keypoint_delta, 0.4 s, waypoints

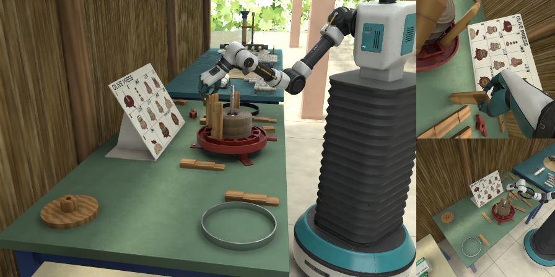R -4 424 1568, -21 93 30, -83 -1 -56, 12, tips 15 27 124, 15 66 125, 6 43 74, -10 40 66, -21 39 59. Base. Camera 560, 0 36 93, 100 0 0

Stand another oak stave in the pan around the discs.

R493499498511501496517501510t500505500i500495500m500501501r500501500l500500499 B500500500
